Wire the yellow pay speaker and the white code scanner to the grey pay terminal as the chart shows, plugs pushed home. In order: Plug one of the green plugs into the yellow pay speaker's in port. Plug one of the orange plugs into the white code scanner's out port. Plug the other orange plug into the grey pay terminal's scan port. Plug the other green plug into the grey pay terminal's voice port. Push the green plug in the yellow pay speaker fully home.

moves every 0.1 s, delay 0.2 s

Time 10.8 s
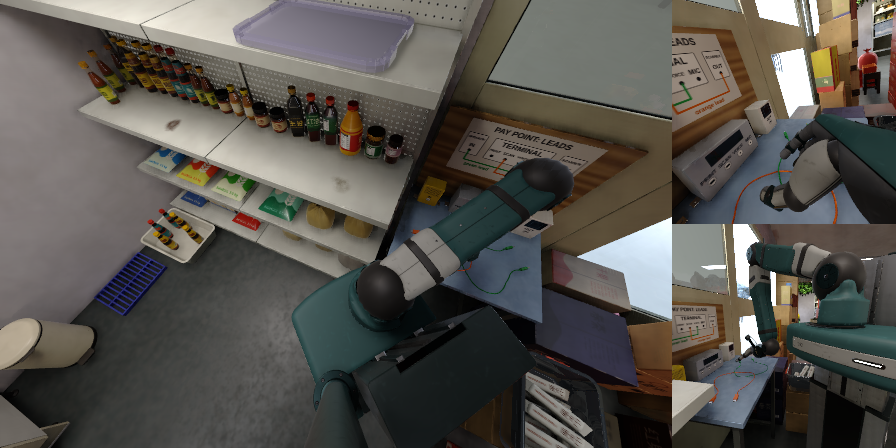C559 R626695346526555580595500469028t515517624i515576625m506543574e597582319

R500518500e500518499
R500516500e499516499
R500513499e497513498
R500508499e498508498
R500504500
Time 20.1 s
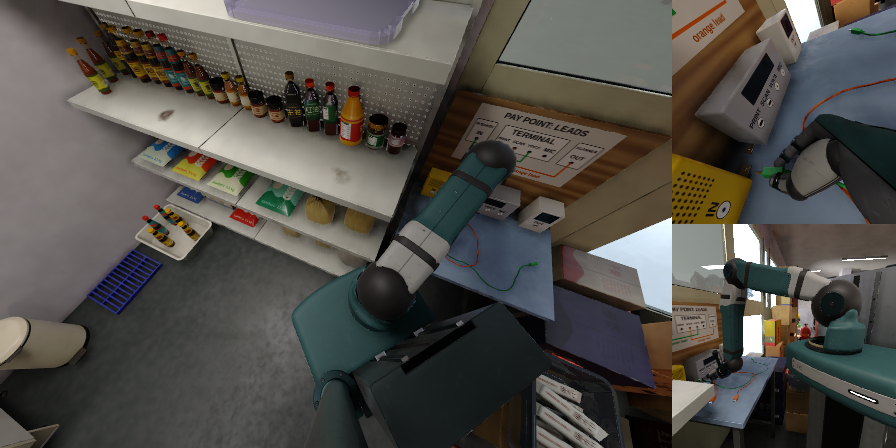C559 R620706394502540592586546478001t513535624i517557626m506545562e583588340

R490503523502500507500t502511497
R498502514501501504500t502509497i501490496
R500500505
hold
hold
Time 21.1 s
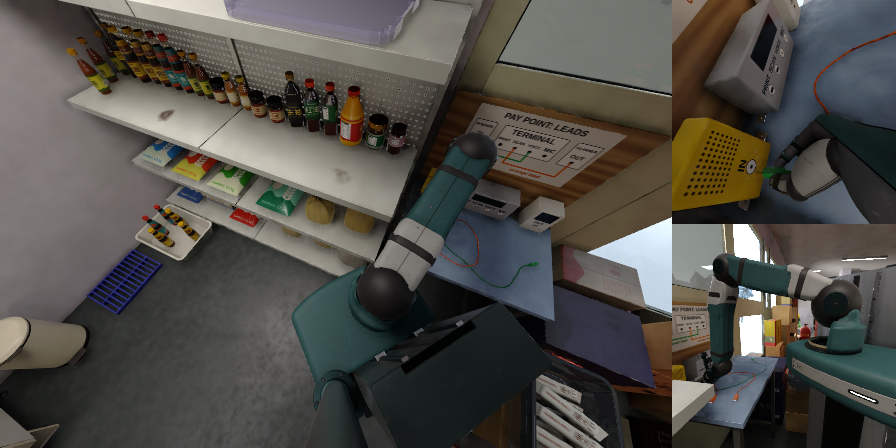C559 R614707403500536593576561477001t512535623i517557625m506545562e578587344

R500501501503507509500
R499500501502506508500
R499500500501505506500
hold
hold
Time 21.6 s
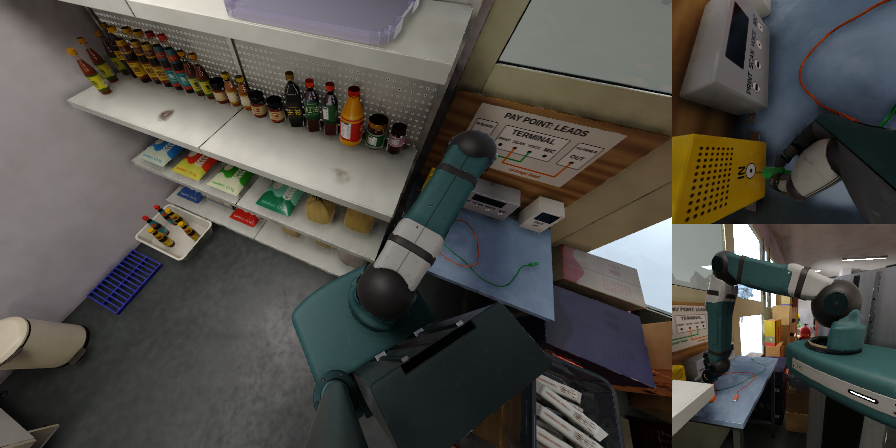C559 R613707404507532595562573471001t512535623i517557625m506545562e577586345

R502500503499500501500t501509498
R504499506497500502500
R504499507
R503500505
R502500504
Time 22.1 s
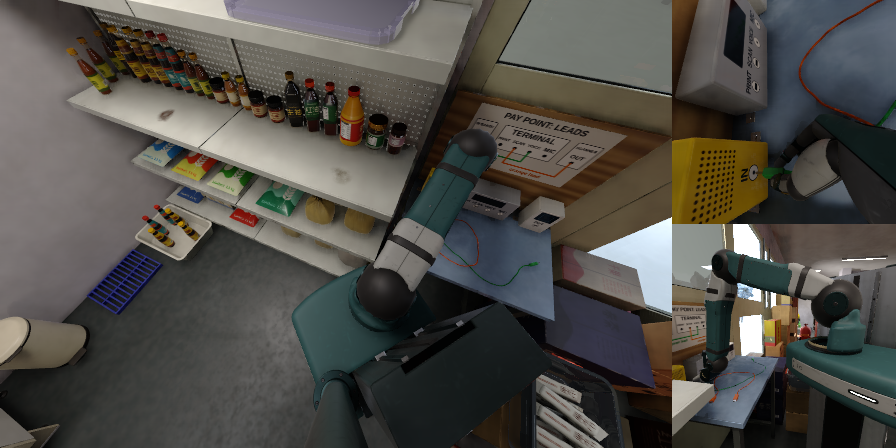C559 R615707406506534594560574469001t511535624i517557625m506545562e576586345

R502500504
hold
Rt503511497
Rt504513496i502488496
Rt504515495i502485494
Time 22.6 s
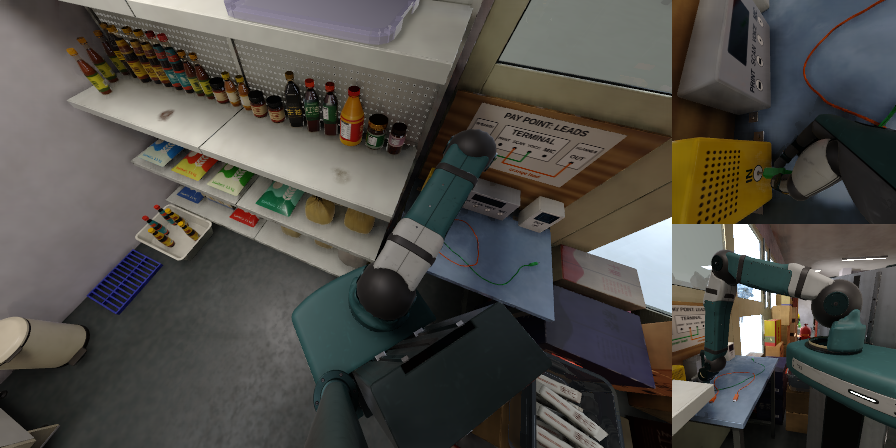C559 R615707407506534594560574469000t510535624i517557625m506545562e576586345

R500500501500500500500t505520493i503480492m500500501
R500499502t506527488i504472486
R500498503t507529486i505470484
R501498505
R501499507
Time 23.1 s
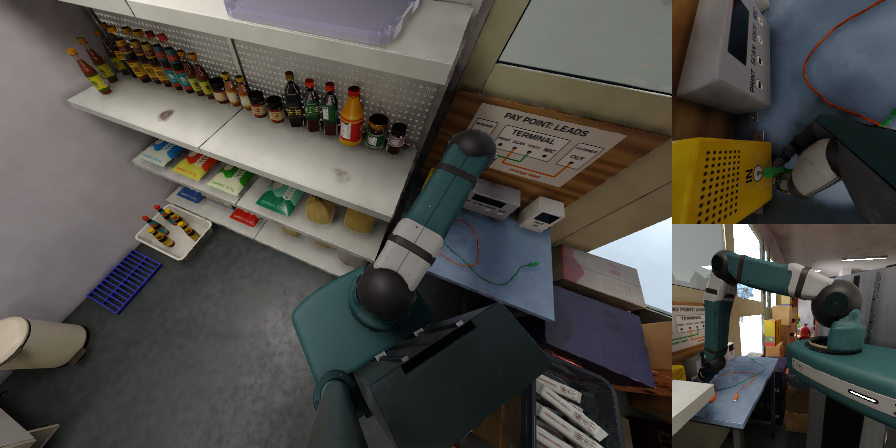C559 R615707407506534594560574469000t509538623i517556625m506545563e576586345

R501499508t509528487
R502498509
R503498510501499499500
R503498511
R503499512t512528487
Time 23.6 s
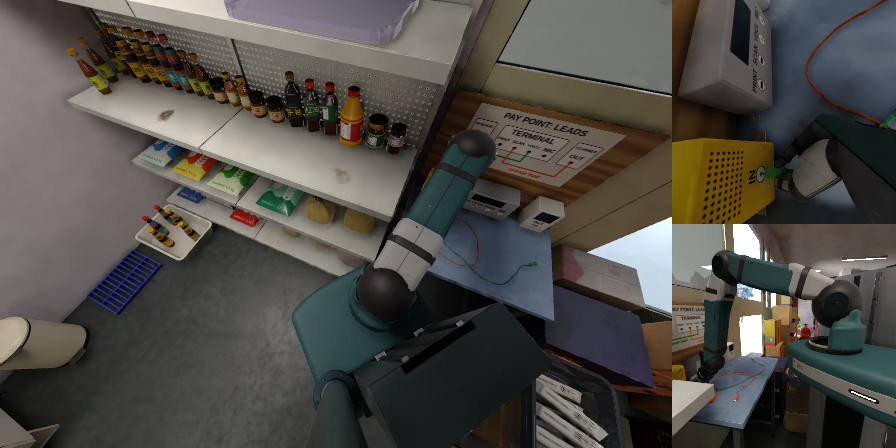C559 R616707409506535594560574469000t507538622i516556625m506545563e576586345

R503499513t512527488
R503499513
hold
hold
hold
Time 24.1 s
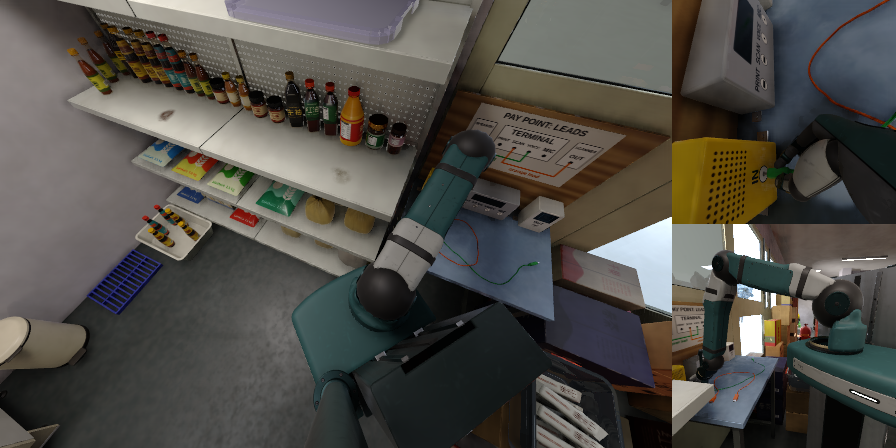C559 R617707410505535594560574469000t506538622i516556625m506545563e576587346

R502499506t507514496i503484494
R501500502500500500500t501500500i500499500
R500500501t500498500i499502500
R499500500t500497500i499504500
R498501498t503492500i499509499m500500502
R497501496t508491501i499510499m500501504
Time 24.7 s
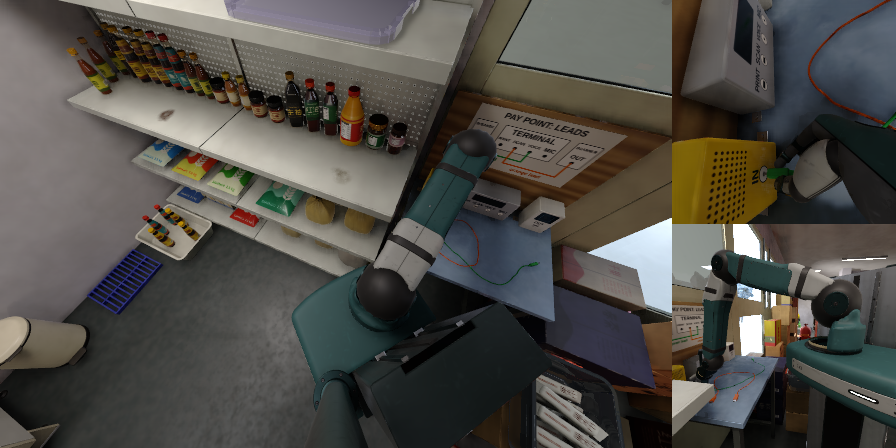C559 R617707409506535594560574469002t505535622i516558625m506545563e576586345

Rt508494501i499506500m500500505
Rm500497505
Rt503500501m500498505
Rm500500505
R500500499
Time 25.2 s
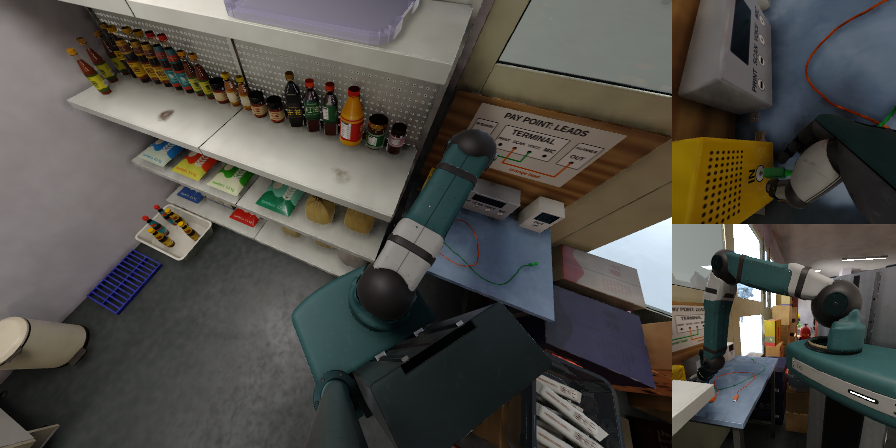C559 R616707408506535594560574469013t514527624i515567625m507543570e576586345

R499500498499498498500m500500502
R499499497497496497500m500500501
R499499497496495497500
R498499497496495497500
hold
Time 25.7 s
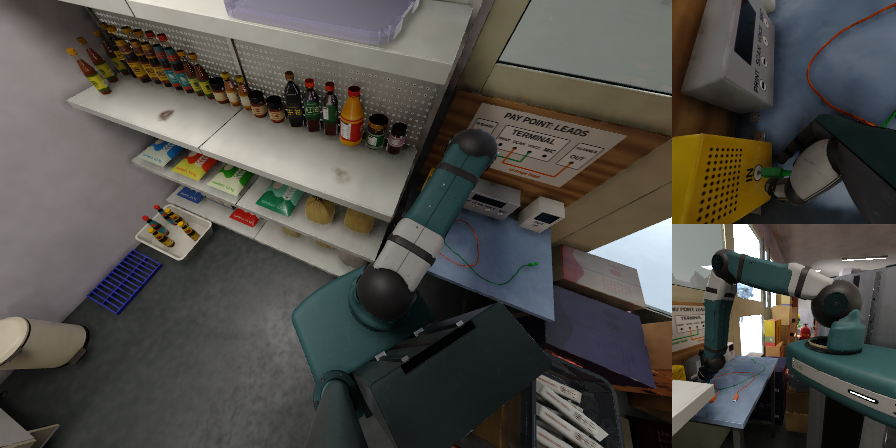C559 R615707407503538592564570469013t515527624i515567625m507543574e576585344

R499500499499499499500
hold
R500500500
Rt501505500i500496500
hold
Rt500504500i500496500
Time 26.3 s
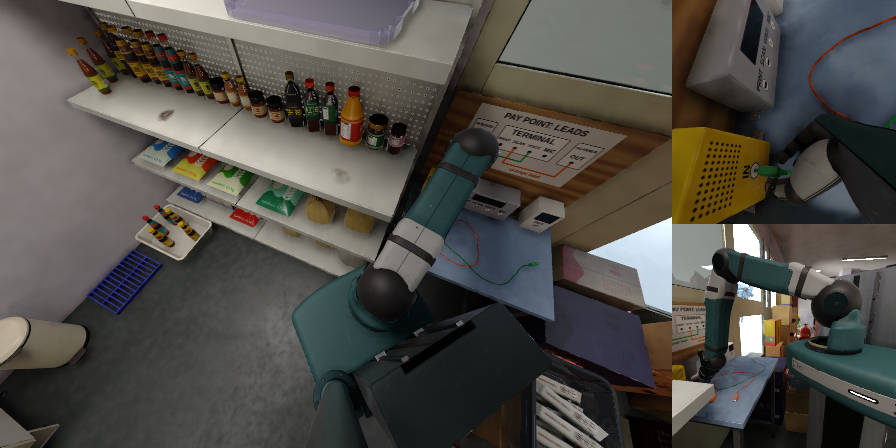C559 R615707406501540592566568469013t515528624i515567625m507543574e576585344

Rt500504500i500496500
Rt500504500i500496500
Rt500504500i500496500
Rt500499500i501495500
Rt500504499i500496499
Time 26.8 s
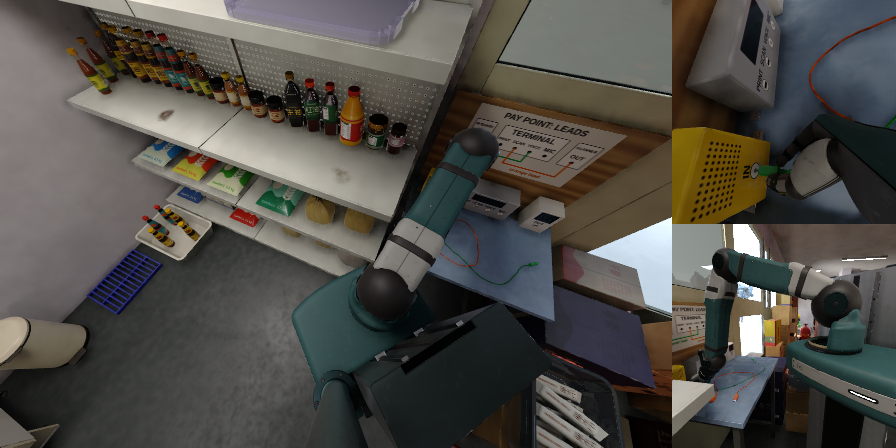C559 R615707406501540592566568469003t515534624i515561625m507544574e577585344

Rt501513496i502489496m500500498
Rt502521492i503483492m500500497
Rt502522491i503481491m500500497
Ri503480492m500500497
Rt502520492i504480492m500500497
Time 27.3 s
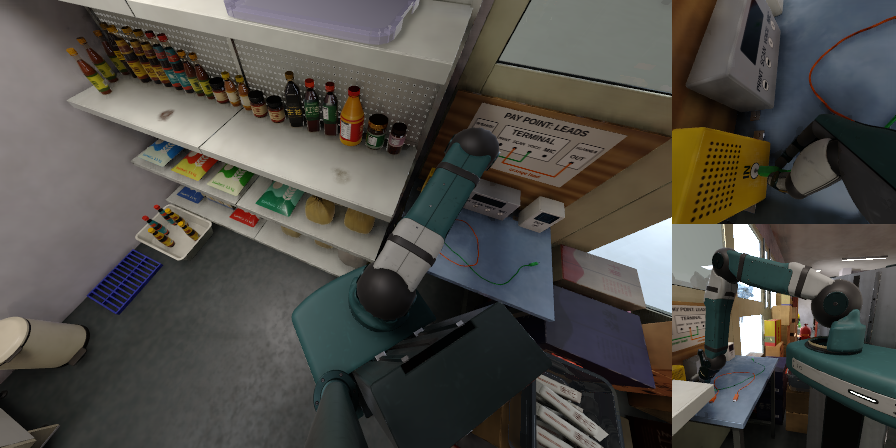C559 R615707406501540592566568469000t515536624i516558625m507544571e576585344

Rm500500497
Ri504479491m500500497
hold
R500499501t502522491i500477489m500500497
R500499504t503528487i501472485m500500497
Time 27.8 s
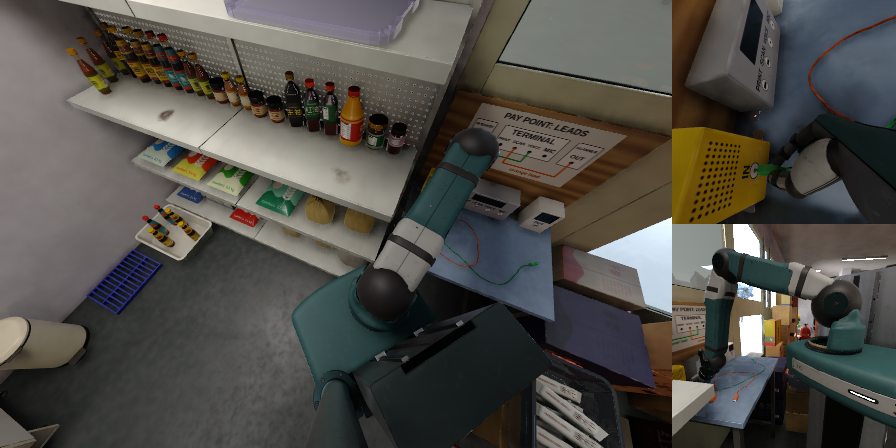C559 R615707406501540591566569469000t516537624i521558625m507544567e576585344

R501499507500499500500i503471485
R501499508t505529486m500501498
R502499509
R504500510
R504500511
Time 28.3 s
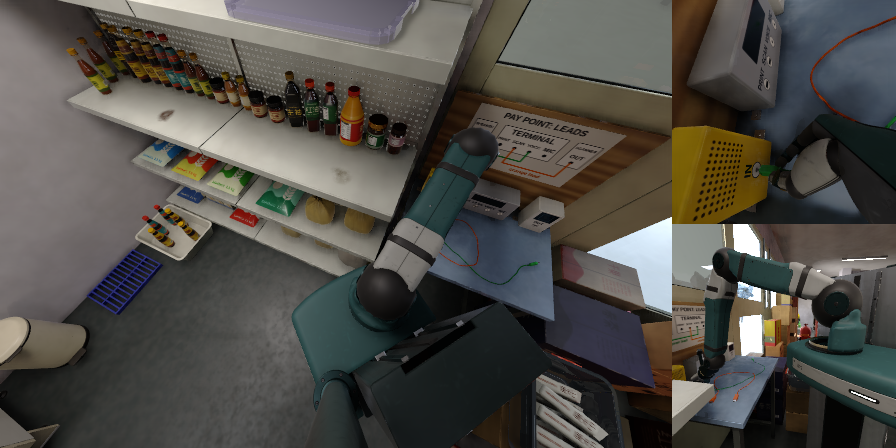C559 R615707407500541591566569469000t515538623i516558625m507545563e576585345

R505499513t504529486
R505499514
R504500512
hold
hold
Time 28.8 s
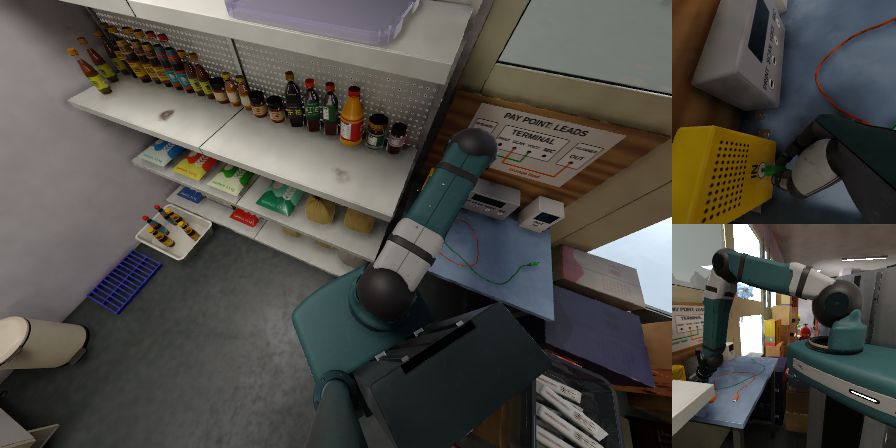C559 R616707409500541591566569469000t510538623i516558625m507545563e576585345

hold
R501500503t509526489i505474487
R500500502t504512496i502488496
R500500501500500500500t500499500i500501500
R499500499t499498500i499503500
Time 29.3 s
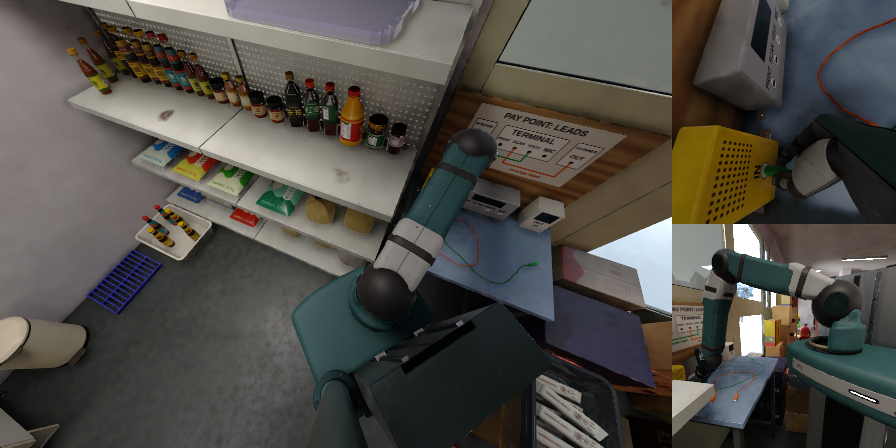C559 R616707410500541591566569469000t510538623i516558625m507545563e576585345

R500497494500501500500t500496500i500504500
R502493489500502500500t502490500i499509500m500500502
R505487484500503500500t504488500m500500504
R507485482500503500500t504493501i499505500m500499504
R505490488i500501500m499499507
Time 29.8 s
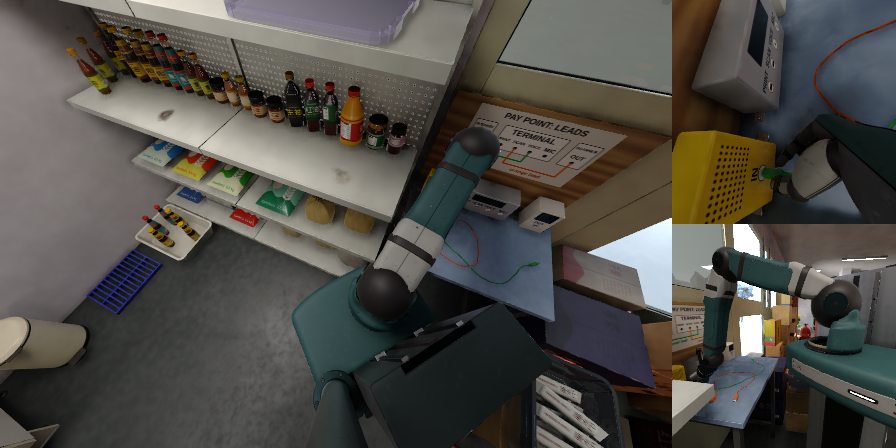C559 R617705406502541591565569468011t511530623i515566625m507545564e577581342

Rm499500504
R500500500500500500500t501501500m500501504
Rm500500502
R500500499499499499500t501498500i500502500m500500502
R499498494496494495500m500500502
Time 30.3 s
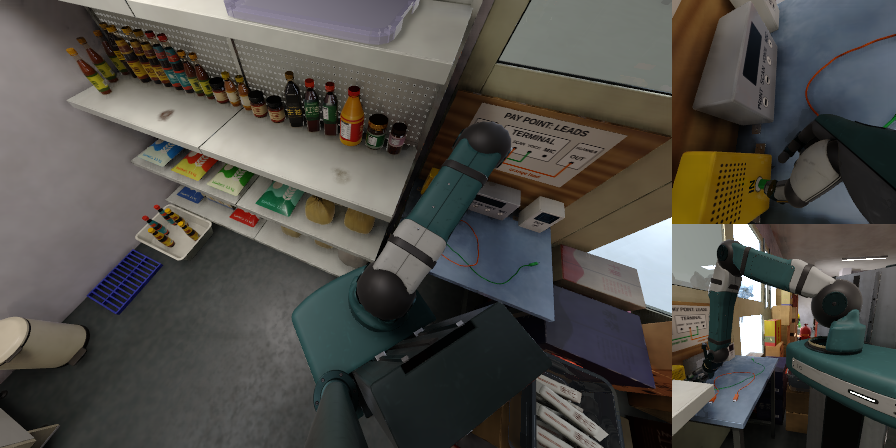C559 R619701402504541591565569467016t514525624i515569625m506544571e577579340

R499495489492487489500m500500502
R498493485488482485500
R498492484486479483500
R497493483486478483500
R497493483486478483500
